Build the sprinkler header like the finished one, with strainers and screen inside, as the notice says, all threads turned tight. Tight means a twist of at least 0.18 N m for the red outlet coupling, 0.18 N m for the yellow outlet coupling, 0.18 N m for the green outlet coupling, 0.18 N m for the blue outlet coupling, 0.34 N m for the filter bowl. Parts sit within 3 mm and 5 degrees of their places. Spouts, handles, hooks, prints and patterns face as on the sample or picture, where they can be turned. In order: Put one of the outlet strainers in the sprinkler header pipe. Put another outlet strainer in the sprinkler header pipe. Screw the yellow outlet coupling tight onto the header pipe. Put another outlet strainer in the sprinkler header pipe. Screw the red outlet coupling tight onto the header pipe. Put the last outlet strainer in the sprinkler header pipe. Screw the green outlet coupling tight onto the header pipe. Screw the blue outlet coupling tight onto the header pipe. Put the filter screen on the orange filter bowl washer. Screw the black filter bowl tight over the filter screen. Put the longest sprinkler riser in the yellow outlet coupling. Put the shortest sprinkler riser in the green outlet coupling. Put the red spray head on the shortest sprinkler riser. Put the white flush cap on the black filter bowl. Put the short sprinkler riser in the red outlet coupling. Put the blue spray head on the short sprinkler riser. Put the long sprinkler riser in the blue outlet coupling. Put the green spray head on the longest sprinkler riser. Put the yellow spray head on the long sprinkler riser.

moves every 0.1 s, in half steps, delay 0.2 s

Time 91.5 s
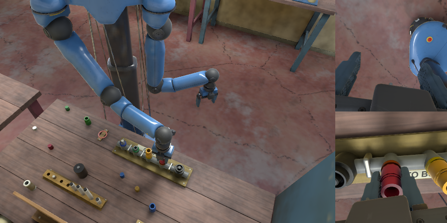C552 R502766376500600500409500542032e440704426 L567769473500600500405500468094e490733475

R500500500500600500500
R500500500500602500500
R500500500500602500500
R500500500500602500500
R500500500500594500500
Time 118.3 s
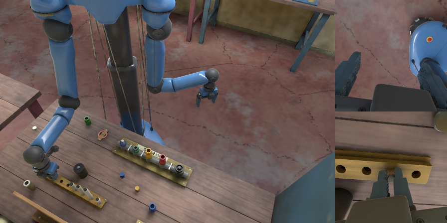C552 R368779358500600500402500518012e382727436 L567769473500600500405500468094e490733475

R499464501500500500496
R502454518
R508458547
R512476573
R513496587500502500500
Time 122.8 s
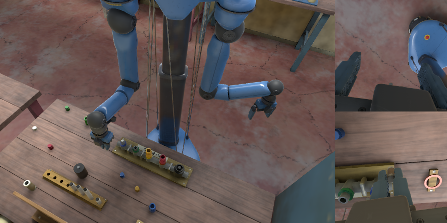C552 R436757388500600500407500536012e464718460 L641754434500600500401500485094e566718450

B510547485
B508542487
B507536489
B506530490
B505523492
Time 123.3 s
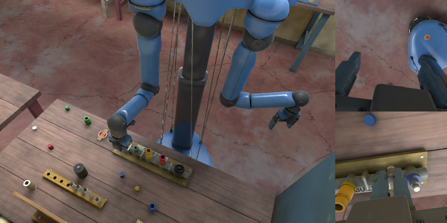C552 R455757384500600500409500540012e484718456 L662754420500600500400500490094e585718440

B503515495
B501508498
hold
hold
hold
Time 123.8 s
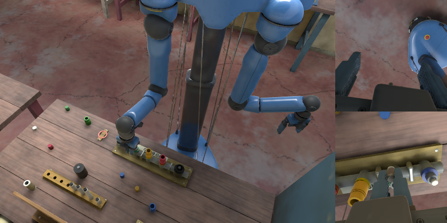C552 R462757382500600500409500542012e494718453 L670754414500600500400500492094e595718435

hold
hold
hold
R513500521
R525502543
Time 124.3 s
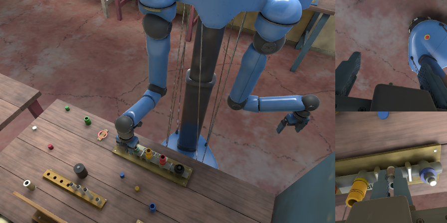C552 R461757383500600500409500542012e494718453 L669754414500600500400500492094e595718435

R525502549500502500500
R520500542
R513500524
hold
hold
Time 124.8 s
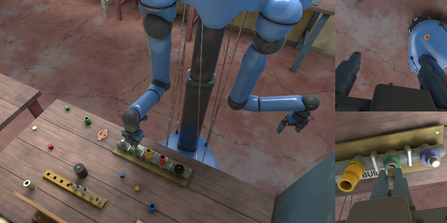C552 R467758393500600500410500543012e499717463 L669754414500600500400500492094e595718435

hold
hold
hold
R499498501
R497498503
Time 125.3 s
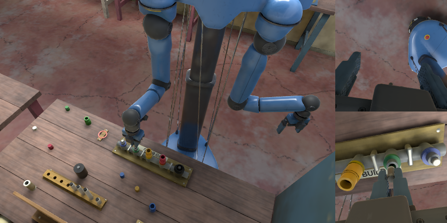C552 R467758393500600500410500543012e499717464 L669754414500600500400500492094e595718435

R499500501
hold
hold
hold
R499510501
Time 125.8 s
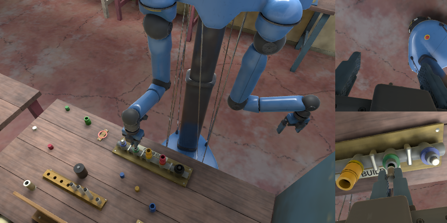C552 R467758393500600500410500543012e499717464 L669754414500600500400500492094e595718435

R500520503
R501518501
R500514500
R500516500
R500520500
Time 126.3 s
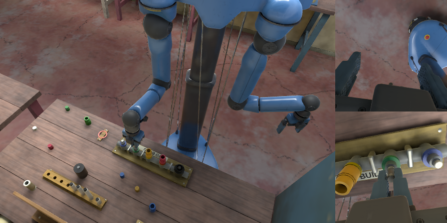C552 R467761393500600500410500543012e499717464 L669754414500600500400500492094e595718435

R500520500
R500516500
R500510500
hold
hold
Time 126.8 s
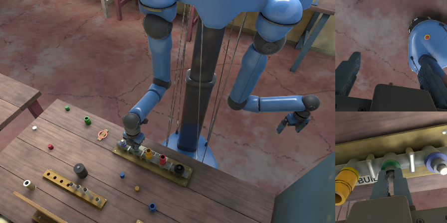C552 R467766393500600500410500543012e500717465 L669754414500600500400500492094e595718435

hold
R500504500499500499539
hold
R500504500500500500500
hold
hold
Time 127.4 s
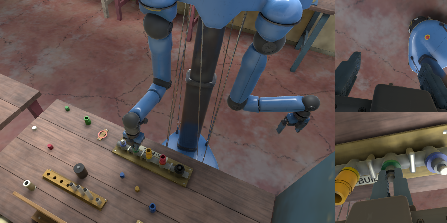C552 R467766393500600499410500543012e500717465 L669754414500600500400500492094e595718435

hold
hold
hold
hold
hold
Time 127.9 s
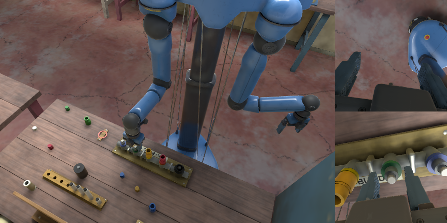C552 R467767393500600500410500543049e500717465 L669754414500600500400500492094e595718435

R496486504500498500500
R485464510500494500500
R462462525500486500500
R434478542500474500500
R416492555500466500500
